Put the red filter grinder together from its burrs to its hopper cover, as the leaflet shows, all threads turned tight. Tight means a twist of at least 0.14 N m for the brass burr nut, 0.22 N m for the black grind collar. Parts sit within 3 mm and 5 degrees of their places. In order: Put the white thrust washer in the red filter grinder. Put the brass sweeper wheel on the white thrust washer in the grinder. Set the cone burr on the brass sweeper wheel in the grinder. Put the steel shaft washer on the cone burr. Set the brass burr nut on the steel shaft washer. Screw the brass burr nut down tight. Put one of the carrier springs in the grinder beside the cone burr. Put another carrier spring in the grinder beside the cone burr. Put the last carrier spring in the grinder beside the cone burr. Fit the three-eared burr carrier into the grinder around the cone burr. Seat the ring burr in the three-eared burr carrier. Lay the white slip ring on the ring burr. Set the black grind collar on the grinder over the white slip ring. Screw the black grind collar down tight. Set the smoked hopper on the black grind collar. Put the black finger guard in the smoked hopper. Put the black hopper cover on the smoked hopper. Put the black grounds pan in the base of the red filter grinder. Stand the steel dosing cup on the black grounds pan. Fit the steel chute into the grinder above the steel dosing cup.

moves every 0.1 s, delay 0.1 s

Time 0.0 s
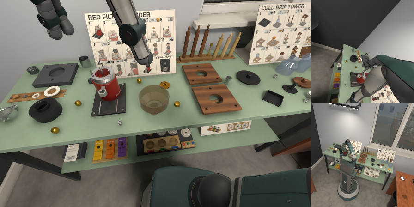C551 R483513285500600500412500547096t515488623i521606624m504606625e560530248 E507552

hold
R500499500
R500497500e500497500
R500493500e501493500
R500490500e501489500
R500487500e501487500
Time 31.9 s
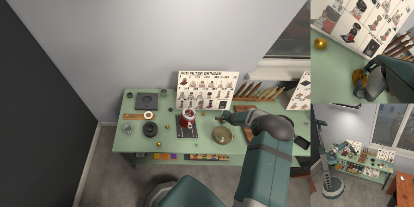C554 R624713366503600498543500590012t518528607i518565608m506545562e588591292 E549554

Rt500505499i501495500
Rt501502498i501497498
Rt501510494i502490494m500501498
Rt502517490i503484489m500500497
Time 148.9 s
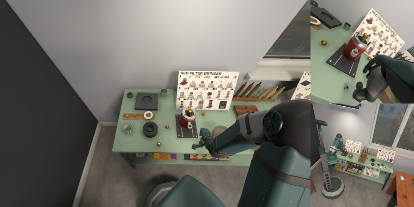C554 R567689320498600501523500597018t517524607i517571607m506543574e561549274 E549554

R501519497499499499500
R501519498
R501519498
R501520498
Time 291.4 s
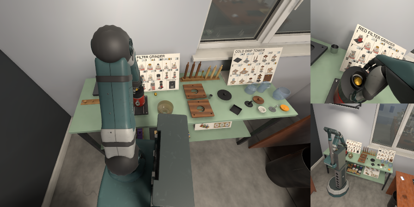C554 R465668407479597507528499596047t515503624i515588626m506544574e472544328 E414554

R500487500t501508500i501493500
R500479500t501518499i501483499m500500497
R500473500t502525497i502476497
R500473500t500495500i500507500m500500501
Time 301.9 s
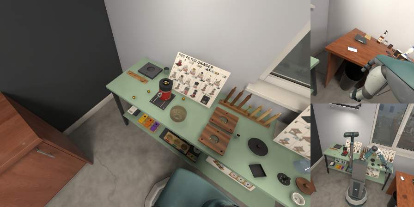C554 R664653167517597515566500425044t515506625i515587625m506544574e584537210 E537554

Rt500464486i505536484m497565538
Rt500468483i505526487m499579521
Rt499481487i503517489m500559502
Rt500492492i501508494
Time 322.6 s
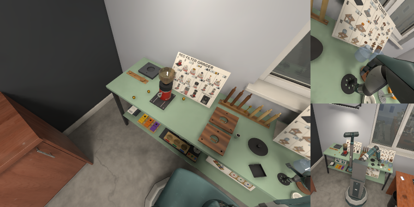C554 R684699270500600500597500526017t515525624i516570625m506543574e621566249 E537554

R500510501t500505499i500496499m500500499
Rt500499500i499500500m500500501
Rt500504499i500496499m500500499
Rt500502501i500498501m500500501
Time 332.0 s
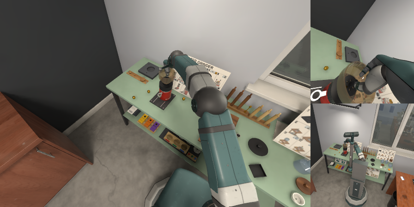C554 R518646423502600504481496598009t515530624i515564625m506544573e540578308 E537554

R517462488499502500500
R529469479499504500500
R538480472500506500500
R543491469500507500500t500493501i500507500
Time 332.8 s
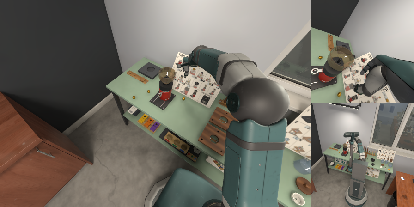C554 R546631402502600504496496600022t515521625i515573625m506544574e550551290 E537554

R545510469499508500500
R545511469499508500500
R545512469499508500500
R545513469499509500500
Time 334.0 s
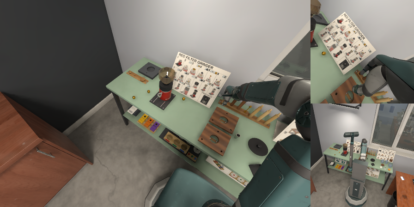C554 R601648362502600502537498593024t515520625i515573625m506544574e567539271 E537554

R544518469499511500500
R544518469500511500500
R544518469500511500500
R543520468499511500500
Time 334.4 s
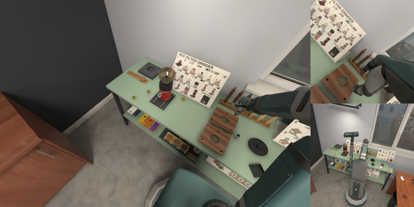C554 R617655351501600501550499587024t515520625i515573625m506544574e574540270 E537554

R543521469499511500500
R543521469500511500500
R543522469500511500500
R542524469500510499500
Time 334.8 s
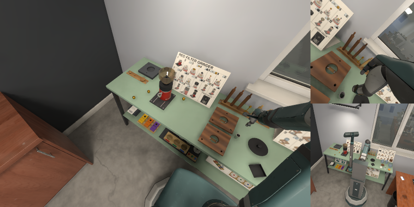C554 R637665337500600500565500576024t515520625i515573625m506544574e583544270 E537554

R541526470500510499500
R540528471500510500500
R538530472500509500500
R536532473500508500500
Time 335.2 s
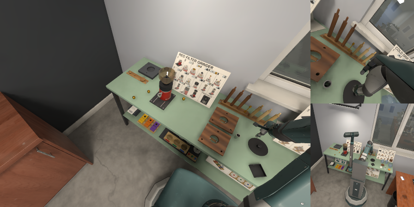C554 R654677325500600500576500565024t515520625i515573625m506544574e595551270 E537554

R531536476500507500500
R526538480500506500500
R517535487500504499500
R509527493
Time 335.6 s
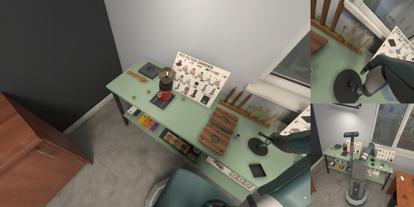C554 R666693315499600500582500557024t515520625i515573625m506544574e607562270 E537554

R503515497
R501505498
hold
hold
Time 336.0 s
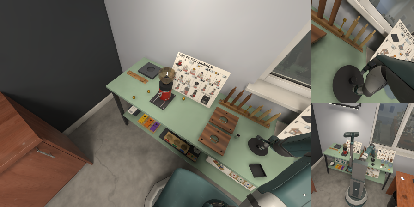C554 R668698314500600500583500557024t515520625i515573625m506544574e612568272 E537554

R499507504t500503500
R498515507500499500500t500507499i500495500
R498518506t500503500i500497500
R499515502t500507499i500494499
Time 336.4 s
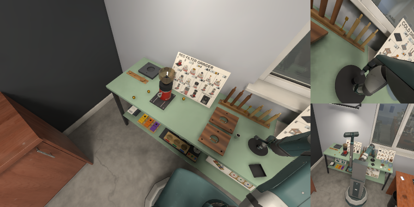C554 R667702316500600500582500557021t515522625i515573625m506544574e613571273 E537554

R499509500500500500500t500499500i500499500
hold
Ri500502500
Rt500504500i500496500
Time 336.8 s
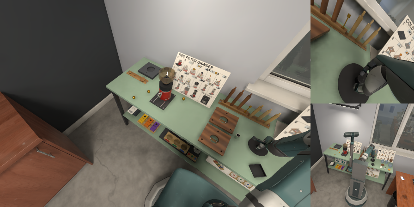C554 R667706316500600500582500557017t515525624i515570625m506544574e614574274 E537554

hold
Rt500505500
Rt500504500i500495500
Rt500504500i500495500
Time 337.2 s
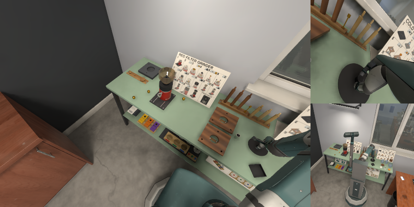C554 R667706316500600500582500557011t515529624i515566625m506544574e614574274 E537554

Rt500504500i500495500
Rt500502499i500497499
Rt500507497i501492497m500500498
Rt501513495i502486495m500500497
Rt501515495i502486495
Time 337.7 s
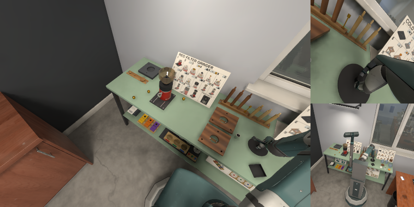C554 R667706316500600500582500557008t515530624i515563625m506544574e614574274 E537554

Rm500500497
Rt501514496m500500497
Rm500500497
Ri502487496m500500497
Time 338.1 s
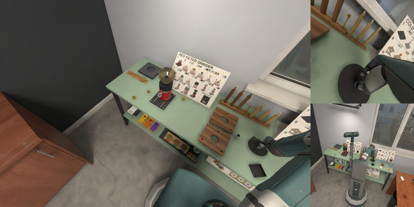C554 R667706316500600500582500557007t515531624i515562625m506544569e614574274 E537554

hold
R500498500m500500497
R500486501
R497473503500499500500m500500497
R489462508500497500500
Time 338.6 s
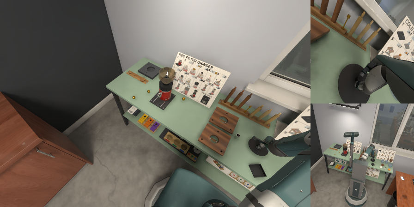C554 R667704316500600500582500557007t515531624i515562625m506544566e613572274 E537554

R481457513500496500500
R474459519500494500500m500501498
R469462523500492500500
R465466525500492501500
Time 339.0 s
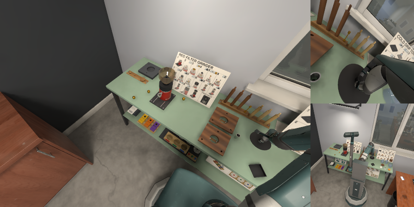C554 R661689320501600500579499561007t515531624i515562625m506544564e603559272 E537554

R463468527500491501500
R461470529500490501500
R460473529500490501500
R460475530500490501500
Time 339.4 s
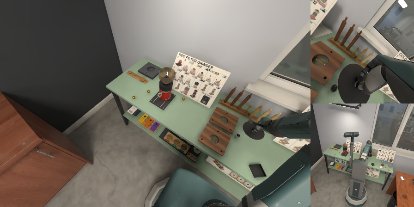C554 R644672333501600500569499572008t515531624i515562625m506545562e591549271 E537554

R459475531500490500500
R458476531500490500500
R457477531500490501500
R457478531500490501500
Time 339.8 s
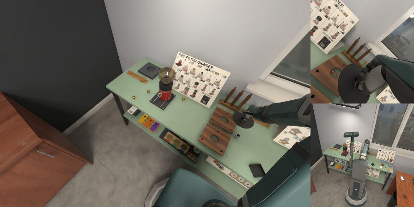C554 R627662345501600500557499582008t515531624i515562625m506545562e580543271 E537554

R457479531500489500500
R457479531500489500500
R457479531500490500500
R456480531500490501500
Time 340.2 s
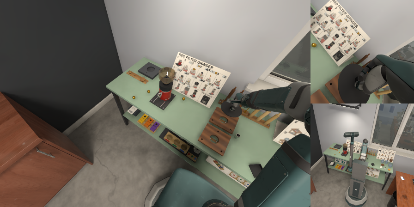C554 R612653356501600500545500589008t515531624i515562625m506545562e571541272 E537554

R456481531500490501500
R456481532501490500500
R456482531501491500500
R456483531500491501500
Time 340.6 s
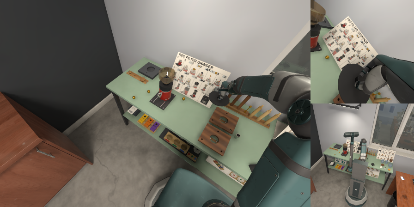C554 R591644371501600500529500596008t515531624i515562625m506545562e565540274 E537554

R456483531500491500500
R456483531501491500500
R455483530501492500500
R455485530500492501500
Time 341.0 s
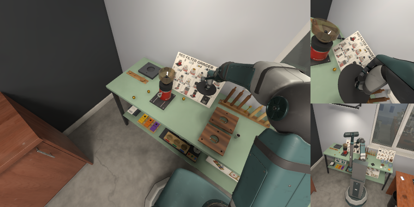C554 R573636384500600500516500599008t515531624i515562625m506545562e559542278 E537554

R455485531500492500500
R455486532500492500500
R455488531501493500500
R455490531501493500500
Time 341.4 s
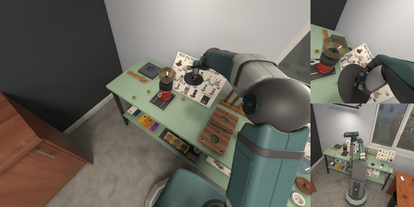C554 R554630398500600499504501600008t515531624i515562625m506545562e554548286 E537554

R454492531501493500500
R454495531501493500500
R455500531500494500500
R458509529500495500500
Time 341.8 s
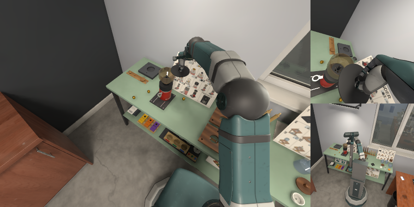C554 R535626412500600500493500600008t515531624i515562625m506545562e547558296 E537554

R463518526501495500500
R475523517
R488523508501499501500
R496513503
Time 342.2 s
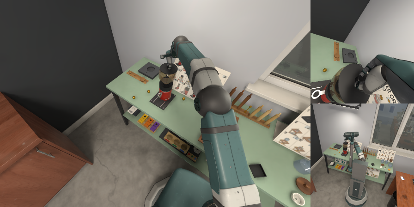C554 R520633422500600499486501599008t515531624i515562625m506545562e541576306 E537554

hold
R499500500
hold
hold
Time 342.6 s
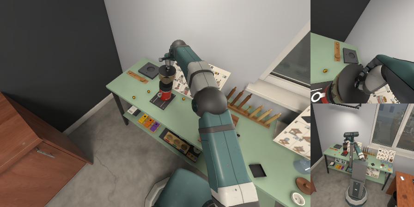C554 R519637423500600500486500599008t515531624i515562625m506545562e540578308 E537554

R501503500
R501507500
R500509500
R500510499t501510497i502490497
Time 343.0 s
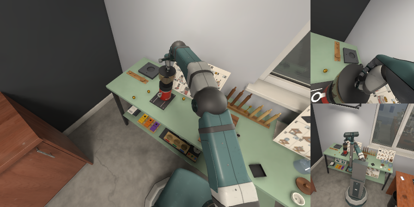C554 R519639423500600500486500599008t515531624i515562625m506545562e540578308 E537554

R500507499t500504499i500497499
Rt500499500i500501500
Rt500497500i500503500
Rt500497500i500503500
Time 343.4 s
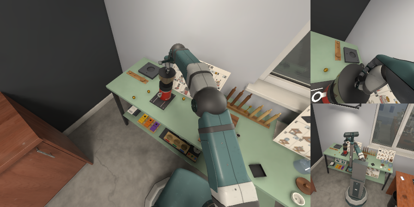C554 R519641423500600500486500599010t515530624i515564625m506545562e540578308 E537554

hold
Rm500499502
Rt500498500i500501500m500499506
Ri500501500m500500507
Ri500501500m500499507
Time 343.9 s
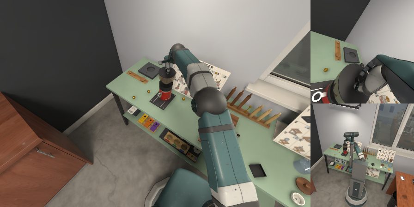C554 R519641423500600500486500599013t515527624i515567625m506544566e540578308 E537554

Rm500501504
Rm500500502
Rm500500502
R500498500t500499500m500500502
R501486500
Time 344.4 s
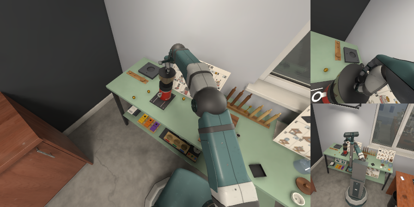C554 R519641423500600500486500599015t515526624i515568625m506544571e540578308 E537554

R503473497m500500502
R512466488500502500500
R522466477500504501500
R532476467500506502500
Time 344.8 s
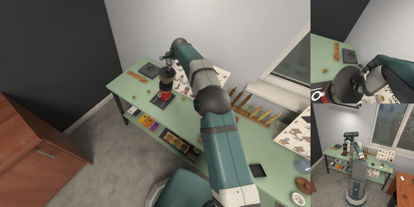C554 R521632421500600500487500599015t515526624i515568625m507544573e541573305 E537554

R538489462500508502500
R539498460500508502500
R540503460499508502500t500498500i500501500
R540507460499509502500t501503500i501496499
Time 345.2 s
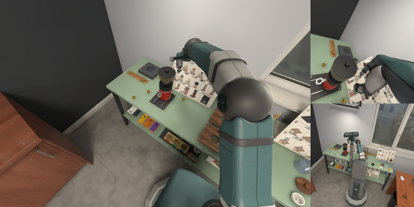C554 R535626406497600501497498600015t515526624i515568625m507544574e547552290 E537554

R541509460500509502500t501501500i500499500
R540511460499509501500t500504500i500496500
R540512461499510502500t501509498i501491498m500500497
R540513461500510502500t500498500i500501500m500500501
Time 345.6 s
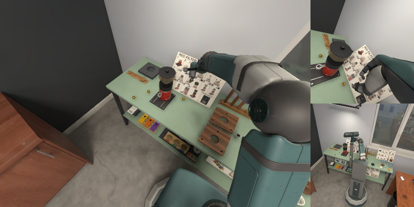C554 R552630388494600502511498599013t515527624i516566625m507544574e553541277 E537554

R540514461500510501500t500497501
R540514461500511501500
R541515461500512502500
R540515461499512502500
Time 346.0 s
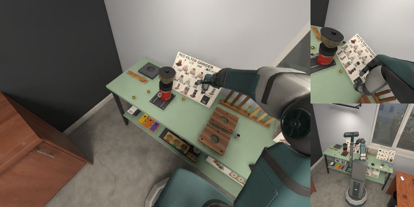C554 R568635371492600504527498596014t515527624i516567625m507544575e557536267 E537554

R540516461499512501500
R540517461500512501500
R540517461501513501500
R540517461501514501500
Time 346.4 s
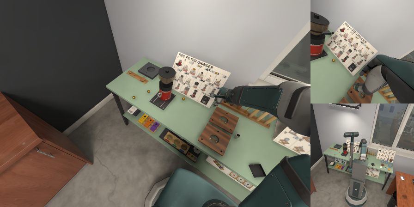C554 R585642354490599506544499590014t515526624i516567625m507544575e561533260 E537554

R540517461500514501500
R540518461500514501500
R540519461500515501500
R541520460501515501500
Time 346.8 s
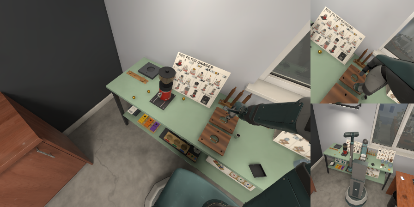C554 R600650338489599510562499579014t515526624i516567625m507544575e565532256 E537554

R541520460501515501500
R540520460501516501500
R539521460501516501500
R539523460501516501500
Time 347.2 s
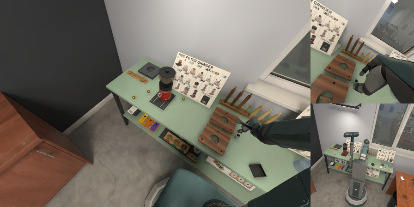C554 R616658322490598514579499562014t515526624i516567625m507544575e572534256 E537554

R540524461501516500500
R539524461501515500500
R538525460501515500500
R538527461501515500500
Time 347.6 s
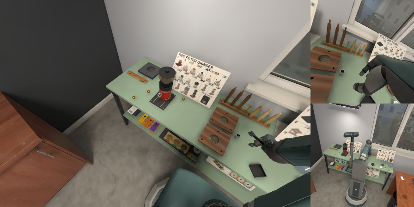C554 R632669306492598519591499542014t515526624i516567625m507544575e583538257 E537554

R537529462501515500500
R535532463501514500500
R533535465501513500500
R530538469501511500500
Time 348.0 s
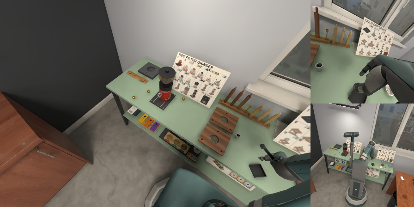C554 R647681291495597522598500521014t515526624i516567625m507544575e598546257 E537554

R526540473501510500500
R517537481500506500500
R509530489500503499500
R504517495
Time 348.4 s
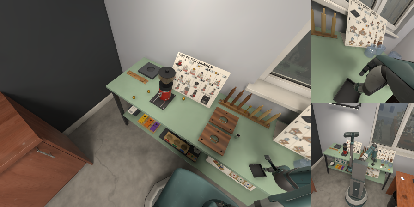C554 R656697280498597524600501507014t515526624i516567625m507544575e613560256 E537554

hold
hold
R501500499
R501501500t500502500i499498500
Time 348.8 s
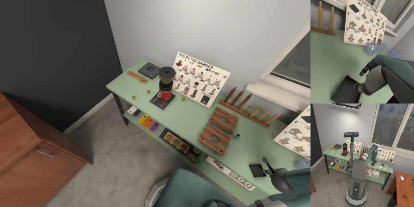C554 R658701279499597524600499506014t515526624i516567625m507544575e617564256 E537554

R501506504t500505499i500498500m500500499
R501512507501500500500t500502500i500498500
R501515506t500505499i500497499
R500514502t500499500i500501500
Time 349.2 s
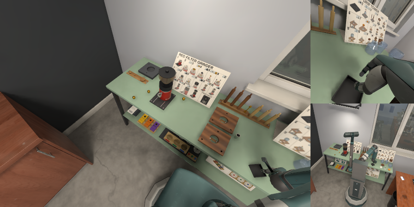C554 R658704281499597525600500507011t515529624i516566625m507544574e618567257 E537554

R500508500500500500500t500505499i500496499
Rt500509498i501491498m500500497
Rt501513496i502487496
Rt500500501i500501501m500500501
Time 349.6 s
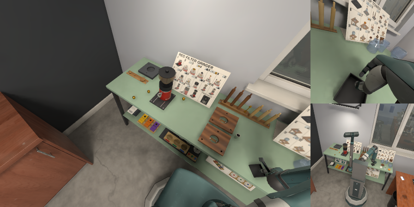C554 R658708281499597525600500507007t515531624i516564624m507544574e620570258 E537554

R500500500t500497503i499504503
Rt500494502i499506502
Rt501506498i501494498m500500499
Rt500505500i500496500m499500500
